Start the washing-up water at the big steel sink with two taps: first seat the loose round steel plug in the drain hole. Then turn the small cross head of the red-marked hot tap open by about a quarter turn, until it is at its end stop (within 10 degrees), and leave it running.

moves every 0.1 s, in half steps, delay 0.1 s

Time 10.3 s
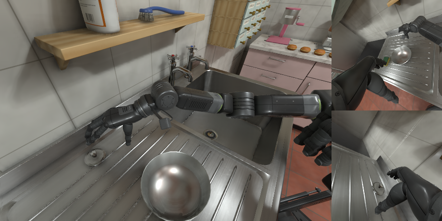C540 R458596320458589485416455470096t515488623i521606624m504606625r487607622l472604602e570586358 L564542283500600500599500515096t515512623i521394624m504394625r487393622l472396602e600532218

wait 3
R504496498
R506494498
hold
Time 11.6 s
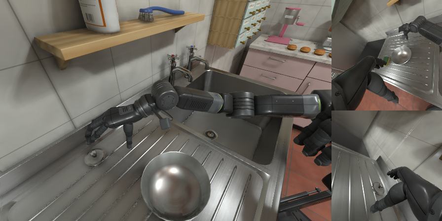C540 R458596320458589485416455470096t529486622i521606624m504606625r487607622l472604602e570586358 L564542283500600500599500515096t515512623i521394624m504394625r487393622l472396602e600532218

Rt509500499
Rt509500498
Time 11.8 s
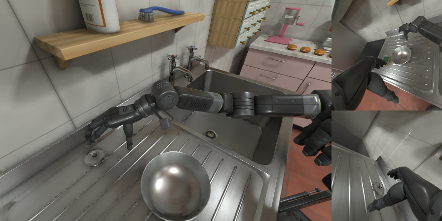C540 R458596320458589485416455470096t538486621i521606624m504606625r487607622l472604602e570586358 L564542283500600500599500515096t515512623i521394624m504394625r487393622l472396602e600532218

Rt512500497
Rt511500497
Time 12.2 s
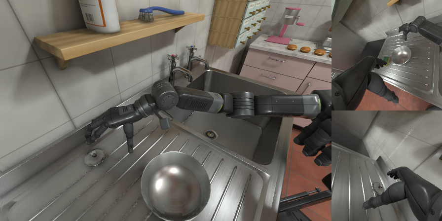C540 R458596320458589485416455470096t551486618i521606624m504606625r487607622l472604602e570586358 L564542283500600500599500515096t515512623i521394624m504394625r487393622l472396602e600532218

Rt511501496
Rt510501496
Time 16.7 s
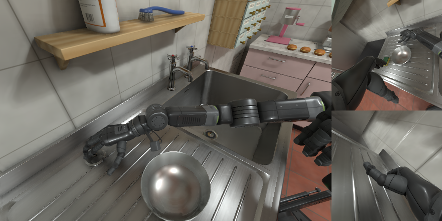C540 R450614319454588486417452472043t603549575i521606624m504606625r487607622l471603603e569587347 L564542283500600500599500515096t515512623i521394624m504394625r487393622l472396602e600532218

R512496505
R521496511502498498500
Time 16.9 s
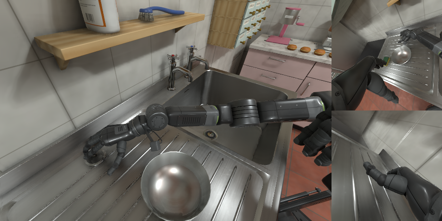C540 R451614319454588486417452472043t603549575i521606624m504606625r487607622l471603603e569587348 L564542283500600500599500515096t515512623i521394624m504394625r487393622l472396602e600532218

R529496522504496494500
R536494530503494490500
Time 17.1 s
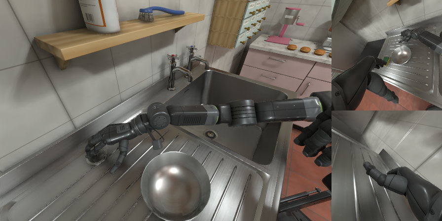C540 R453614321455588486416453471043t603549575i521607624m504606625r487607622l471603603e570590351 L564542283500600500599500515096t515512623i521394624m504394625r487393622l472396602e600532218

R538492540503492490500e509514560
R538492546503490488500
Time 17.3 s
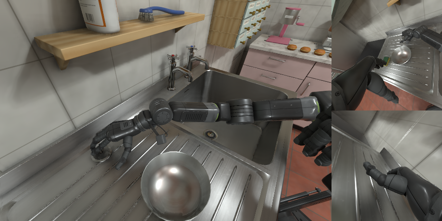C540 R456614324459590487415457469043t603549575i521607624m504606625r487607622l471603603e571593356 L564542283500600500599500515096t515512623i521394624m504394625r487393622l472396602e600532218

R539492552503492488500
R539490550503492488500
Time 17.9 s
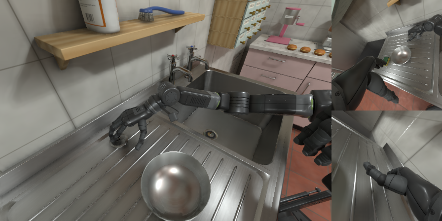C540 R468612340470595487414467460043t603549575i521606624m504606625r487607622l471603603e575595373 L564542283500600500599500515096t515512623i521394624m504394625r487393622l472396602e600532218

R537492550503494490500
R539492550504494492500
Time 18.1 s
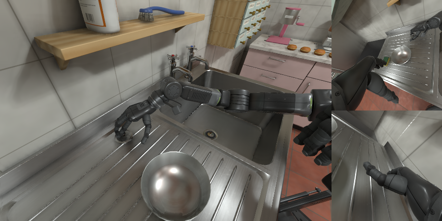C540 R471612345474596487414471457043t603549575i521606624m504606625r487607622l471603603e576595377 L564542283500600500599500515096t515512623i521394624m504394625r487393622l472396602e600532218

R539492548504494492500
R537492548504496494500
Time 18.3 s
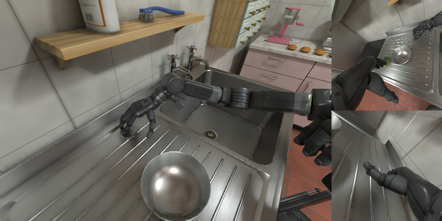C540 R475611350477596488414474455043t603549575i521606624m504606625r487607622l471603603e578595381 L564542283500600500599500515096t515512623i521394624m504394625r487393622l472396602e600532218

R534494544504496494500
R532494540504496494500
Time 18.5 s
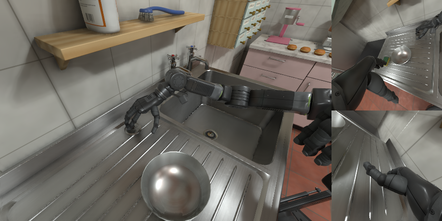C540 R479611355479597489414476454043t603549575i521606624m504606625r487607622l471603603e580595385 L564542283500600500599500515096t515512623i521394624m504394625r487393622l472396602e600532218

R526494531
R517494519502498498500
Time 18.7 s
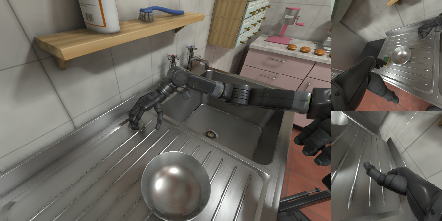C540 R482611359481598490415478452043t603549575i521606624m504606625r487607622l471603603e582595388 L564542283500600500599500515096t515512623i521394624m504394625r487393622l472396602e600532218

R502490504502500498500
R490482493502504498500
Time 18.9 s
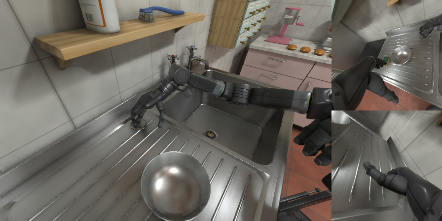C540 R483611361482598490415479452043t603549575i521606624m504606625r487607622l471603603e583596390 L564542283500600500599500515096t515512623i521394624m504394625r487393622l472396602e600532218

R481466487504512496500
R481450485508522494500
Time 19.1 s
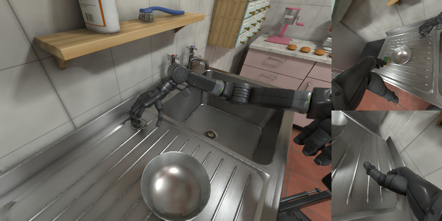C540 R481609360482598491414480453043t603549575i521606624m504606625r487607622l471603603e582594388 L564542283500600500599500515096t515512623i521394624m504394625r487393622l472396602e600532218

R477442483510528491500
R477446481509530489500
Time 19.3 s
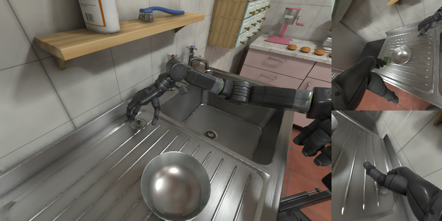C540 R479604359485599495410484461043t603549575i521606624m504606625r487607622l471603603e579590385 L564542283500600500599500515096t515512623i521394624m504394625r487393622l472396602e600532218

R477460485508526492500
R483472487506520494500
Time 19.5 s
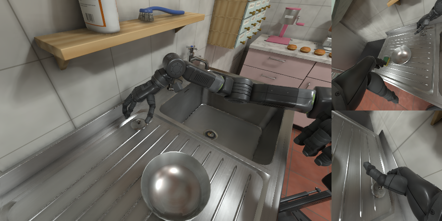C540 R476599358488599499405489470043t603549575i521606624m504606625r487607622l471603603e576585380 L564542283500600500599500515096t515512623i521394624m504394625r487393622l472396602e600532218

R490482493504512496500
R496488494504506498500
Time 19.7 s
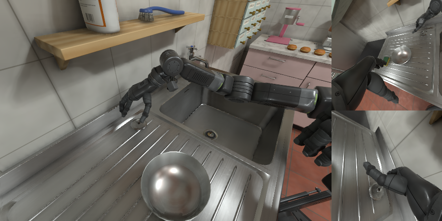C540 R475597357491600502403491476043t603549575i521606624m504606625r487607622l471603603e574580376 L564542283500600500599500515096t515512623i521394624m504394625r487393622l472396602e600532218

R500492496502504500500
hold
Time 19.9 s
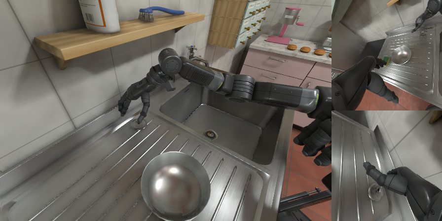C540 R474596357492600503403492477043t603549575i521606624m504606625r487607622l471603603e573578374 L564542283500600500599500515096t515512623i521394624m504394625r487393622l472396602e600532218

R502496498
hold
hold
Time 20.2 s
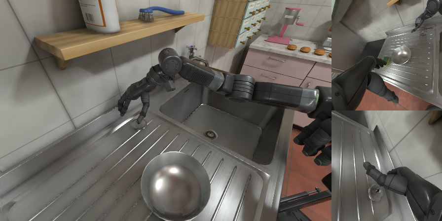C540 R474596356491600503403492478043t603549575i521606624m504606625r487607622l471603603e573578374 L564542283500600500599500515096t515512623i521394624m504394625r487393622l472396602e600532218

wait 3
R502496498
hold
hold
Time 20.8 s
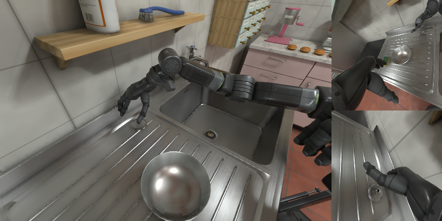C540 R474596356491600503403492478043t603549575i521606624m504606625r487607622l471603603e573578374 L564542283500600500599500515096t515512623i521394624m504394625r487393622l472396602e600532218

hold
Rt496490511i500497501m500497500r500497500l501500501
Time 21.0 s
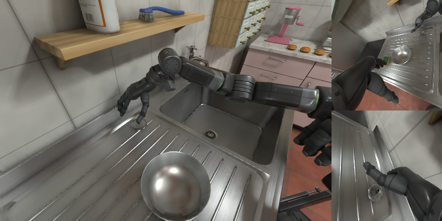C540 R474596356491600503403492478043t603549575i521606624m504606625r487607622l471603603e573578373 L564542283500600500599500515096t515512623i521394624m504394625r487393622l472396602e600532218

Rt480469532i500499500m501500500r500501500l501502499
Rt453454542i500501500m500501500r500501500
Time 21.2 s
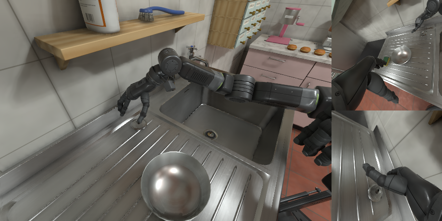C540 R474596356491600503403492478047t601542583i521604625m504605625r488605622l471603603e573578373 L564542283500600500599500515096t515512623i521394624m504394625r487393622l472396602e600532218

Rt423456534
Rt438470515l501500500
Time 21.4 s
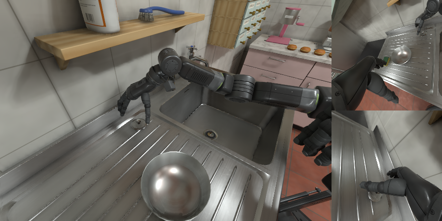C540 R474596356491600503403492478082t570509616i521606624m504606625r487607622l471605602e573578373 L564542283500600500599500515096t515512623i521394624m504394625r487393622l472396602e600532218

Rt465485502
Rt490494498
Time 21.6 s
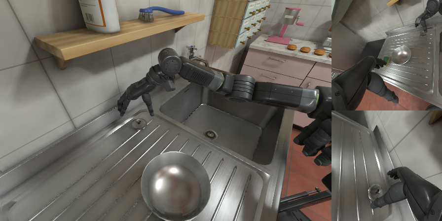C540 R474596356491600503403492478096t525491624i521606624m504606625r487607622l471604602e573578373 L564542283500600500599500515096t515512623i521394624m504394625r487393622l472396602e600532218

Rt493498499l501500500
hold
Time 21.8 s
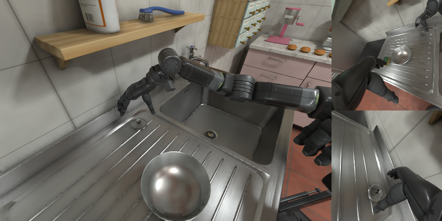C540 R474596356491600503403492478096t520487623i521606624m504606625r487607622l472604602e573578373 L564542283500600500599500515096t515512623i521394624m504394625r487393622l472396602e600532218

R502500498t496506501i500493501m500497500r500497500l500498501
R502510498t499511501i500488501m500492500r500492500l500494503
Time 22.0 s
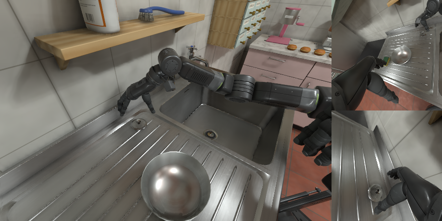C540 R474596356491600503403492478096t516488623i521606624m504606625r487607622l472604602e573578373 L564542283500600500599500515096t515512623i521394624m504394625r487393622l472396602e600532218

R502522500t500515501i500486501m500488500r500488500l500492504
R504528502t500511501i500488500m500488500r500488500
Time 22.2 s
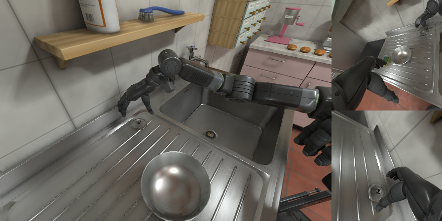C540 R474597356491600503403492478089t515494624i521596625m504600625r488601622l472600604e573579373 L564542283500600500599500515096t515512623i521394624m504394625r487393622l472396602e600532218

R502528502i500488500m500488500r500488500l501492504
R502528500i500488500m500488500r500488500l501489503
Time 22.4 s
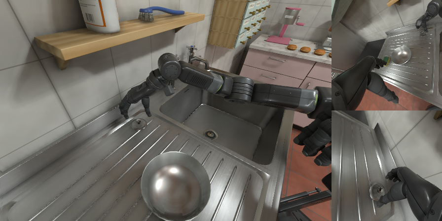C540 R474601357491600503403492478071t515504627i521588625m504592625r488592622l472596606e573581374 L564542283500600500599500515096t515512623i521394624m504394625r487393622l472396602e600532218

R502528498t500502498i500488500m500488500r500488500l500485502
R504528498t500508499i500489500m500488500r500488500l500486501
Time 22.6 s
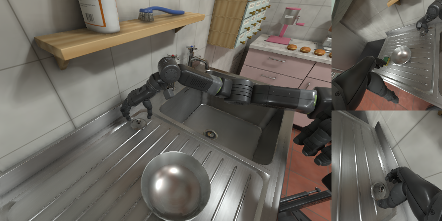C540 R473604357491600503403492478063t515504625i521580625m504584625r488584622l473587609e573582375 L564542283500600500599500515096t515512623i521394624m504394625r487393622l472396602e600532218

R504524498t500510500i500495500m500488500r500489500l500489500
R504514500t500511500i500496500m500495500r500495500l500495500
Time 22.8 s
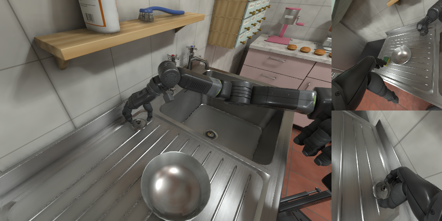C540 R474607357491600503403492478050t515509624i521573625m504576625r488577622l472578609e574585375 L564542283500600500599500515096t515512623i521394624m504394625r487393622l472396602e600532218

Rt500511500m500496500r500496500l500497500
Rt500502500i500497500
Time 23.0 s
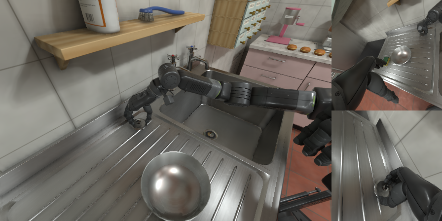C540 R474608357491600503403492478041t515516624i521571625m504573625r488573622l472574609e574586376 L564542283500600500599500515096t515512623i521394624m504394625r487393622l472396602e600532218

Rt501508499i500493499m500495499r500495500l500495500
Rt500504500i500501500m500499500r500499500l500499500
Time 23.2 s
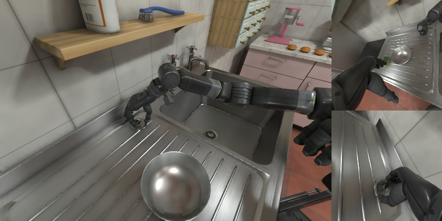C540 R474608357491600503403492478037t515518624i521569625m504571625r488571622l472573609e574586376 L564542283500600500599500515096t515512623i521394624m504394625r487393622l472396602e600532218

Rt500501500i500497500m500495500r500495500l500495500
Rt500498500i500501500r500495500l500495500
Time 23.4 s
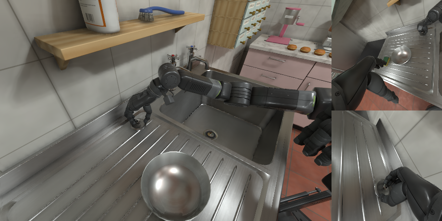C540 R474608357491600503403492478032t515521624i521568625m504569625r488569622l472571609e574586376 L564542283500600500599500515096t515512623i521394624m504394625r487393622l472396602e600532218

Rm500495500r500495500l500495500
Rm500495500r500495500l500494500
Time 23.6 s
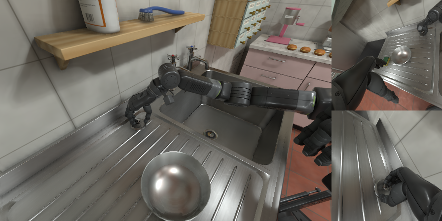C540 R474608357491600503403492478031t515520624i521568625m504565625r488565622l472567609e574586376 L564542283500600500599500515096t515512623i521394624m504394625r487393622l472396602e600532218

Rm500495500r500495500l500494500
Rm500495500r500494500l500494500
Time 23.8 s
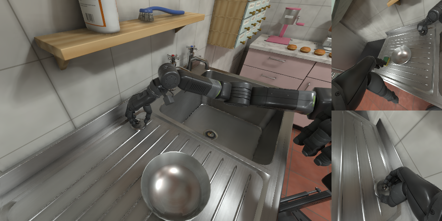C540 R474608357491600503403492478031t515519624i521568625m504563625r488562622l472564609e574586376 L564542283500600500599500515096t515512623i521394624m504394625r487393622l472396602e600532218

Rt500508499i500497499m500499499r500499500l501500500
Rt501515498i500494499m500498499
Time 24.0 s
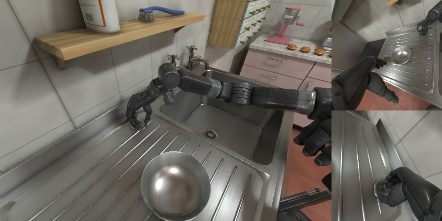C540 R474608357491600503403492478031t515519624i521568625m504561626r488559622l472560609e574586376 L564542283500600500599500515096t515512623i521394624m504394625r487393622l472396602e600532218

Rt501513498l500502500
Rm500498499
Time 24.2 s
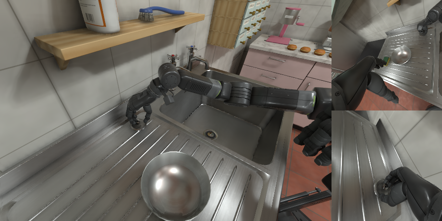C540 R474608357491600503403492478022t516526624i521565625m504561625r488560622l473562609e574586376 L564542283500600500599500515096t515512623i521394624m504394625r487393622l472396602e600532218

Rt500508498i500495499m500496499r500497500l500497500
Rt500506499
Rr500497500l500497500
